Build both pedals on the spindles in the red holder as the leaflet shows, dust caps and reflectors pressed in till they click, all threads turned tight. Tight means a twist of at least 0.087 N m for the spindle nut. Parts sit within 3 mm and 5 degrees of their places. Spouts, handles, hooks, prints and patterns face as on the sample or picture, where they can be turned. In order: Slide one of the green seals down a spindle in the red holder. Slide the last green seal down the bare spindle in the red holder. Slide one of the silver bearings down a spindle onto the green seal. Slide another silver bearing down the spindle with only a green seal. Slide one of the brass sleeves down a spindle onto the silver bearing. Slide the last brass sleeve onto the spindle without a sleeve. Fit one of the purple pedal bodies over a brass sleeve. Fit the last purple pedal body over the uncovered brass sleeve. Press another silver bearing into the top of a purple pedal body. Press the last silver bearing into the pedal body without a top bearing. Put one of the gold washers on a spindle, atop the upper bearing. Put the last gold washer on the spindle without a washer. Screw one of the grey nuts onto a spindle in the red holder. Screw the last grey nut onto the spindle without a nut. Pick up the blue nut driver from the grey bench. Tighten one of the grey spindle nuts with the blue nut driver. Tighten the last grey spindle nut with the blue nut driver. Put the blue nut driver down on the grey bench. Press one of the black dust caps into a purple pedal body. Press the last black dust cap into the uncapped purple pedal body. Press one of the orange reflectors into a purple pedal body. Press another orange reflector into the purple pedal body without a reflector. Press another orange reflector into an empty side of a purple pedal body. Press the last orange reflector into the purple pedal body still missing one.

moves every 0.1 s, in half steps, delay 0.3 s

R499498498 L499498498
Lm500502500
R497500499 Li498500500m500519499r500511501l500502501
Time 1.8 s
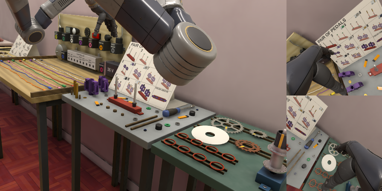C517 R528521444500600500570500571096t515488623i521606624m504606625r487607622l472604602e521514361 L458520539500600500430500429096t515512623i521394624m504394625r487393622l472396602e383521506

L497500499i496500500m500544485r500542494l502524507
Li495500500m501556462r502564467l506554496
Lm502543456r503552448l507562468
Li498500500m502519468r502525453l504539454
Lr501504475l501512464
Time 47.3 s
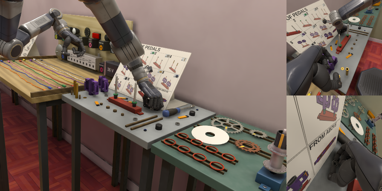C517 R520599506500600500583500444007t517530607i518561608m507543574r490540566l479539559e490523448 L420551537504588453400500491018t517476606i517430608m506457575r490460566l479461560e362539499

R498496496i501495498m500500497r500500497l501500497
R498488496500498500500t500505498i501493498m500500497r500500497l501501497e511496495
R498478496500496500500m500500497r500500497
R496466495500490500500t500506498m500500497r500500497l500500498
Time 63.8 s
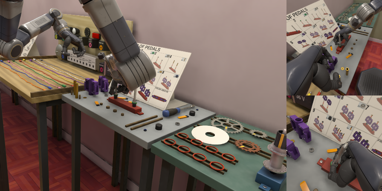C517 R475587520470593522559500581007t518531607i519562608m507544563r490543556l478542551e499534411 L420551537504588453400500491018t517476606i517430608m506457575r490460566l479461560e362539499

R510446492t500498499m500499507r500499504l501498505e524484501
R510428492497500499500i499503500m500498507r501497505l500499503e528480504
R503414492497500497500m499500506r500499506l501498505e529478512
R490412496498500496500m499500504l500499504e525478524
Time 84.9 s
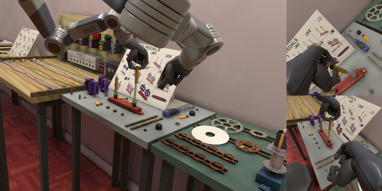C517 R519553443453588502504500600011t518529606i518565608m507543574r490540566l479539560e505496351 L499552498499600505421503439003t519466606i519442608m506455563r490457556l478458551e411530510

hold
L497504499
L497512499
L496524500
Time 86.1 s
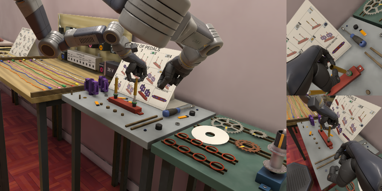C517 R519553443453588502504500600011t518529606i518565608m507543574r490540566l479539560e505496351 L499567498500600505420503439003t518466606i519442608m506455563r490457556l478458551e405534507

L496506502
hold
hold
L497498499
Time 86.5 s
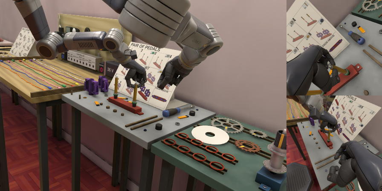C517 R519553443453588502504500600011t518529606i518565608m507543574r490540566l479539560e505496351 L499571498500600505421503439003t518466606i519442608m506455563r490457556l478458551e404535506

L497496499t501485492
hold
L497500499
L497506499
L496508500i503515490
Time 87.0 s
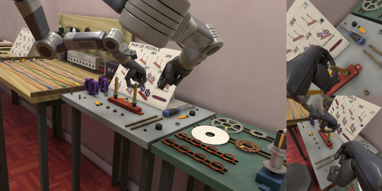C517 R519553443453588502504500600011t518529606i518565608m507543574r490540566l479539560e505496351 L499571498500600505421503439003t518466606i519442608m506455563r490457556l478458551e404535506

L496512500
L497514499499500503500
hold
hold
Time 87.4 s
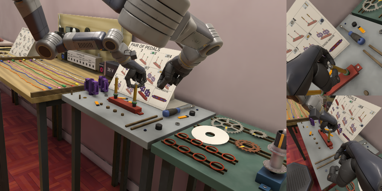C517 R518553443453588502504500600011t518529606i518565608m507543574r490540566l479539560e505496351 L499572498500600505421503439003t517466606i518442608m506455563r490457556l478458551e404535505

hold
hold
hold
hold
hold
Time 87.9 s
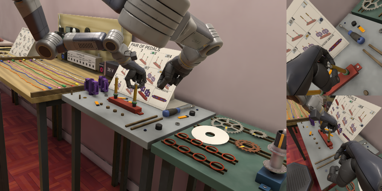C517 R518553443453588502504500600011t518529606i518565608m507543574r490540566l479539560e505496351 L499572498500600505421503439003t517466606i519442608m506455563r490457556l478458551e404535505

hold
Lt502486493i503515491
hold
hold
hold
L497506499
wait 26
Lt503486494
hold
hold
hold
hold
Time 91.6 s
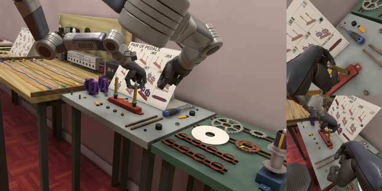C517 R518553443453588502504500600011t518529606i518565608m507543574r490540566l479539560e505496351 L499573498500600505421503439003t517466606i519442608m506455563r490457556l478458551e404535505

hold
hold
hold
hold
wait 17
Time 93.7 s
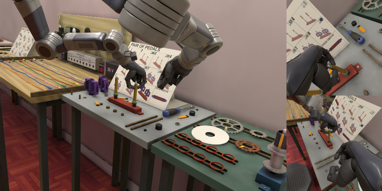C517 R518553443453588502504500600011t518529606i518565608m507543574r490540566l479539560e505496351 L499573498500600505421502439003t518466606i519443608m506455563r490457556l478458551e404535505

hold
hold
hold
hold
hold
hold
Lt503485493
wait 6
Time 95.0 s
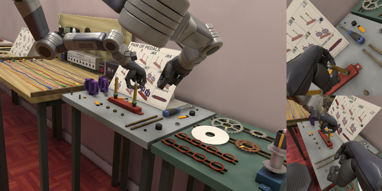C517 R518553443453588502504500600011t518529606i518565608m507543574r490540566l479539560e505496351 L499573498499600505421502439003t518467607i519443608m506455563r490457556l478458551e404535505

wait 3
Lt502486493i502513492
L497502497t501493497i501507496
L497498497t500501500i501500500
Lt500502500i500498500
L497496499t500504501i500497500
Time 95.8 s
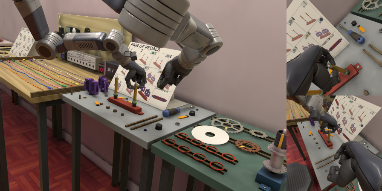C517 R518553443453588502504500600011t518529606i518565608m507543574r490540566l479539560e505496351 L499573498499600505421502439003t519467606i519443608m506455563r490457556l478458551e404535505

L497484499t500504500i499496500
L497470499t499505501i499494500m500501503r500502502l500501502
L497450499t499501500m500502507r500501504l500501503e517486515
L499436498m500502508r500502507l501502505e523482519
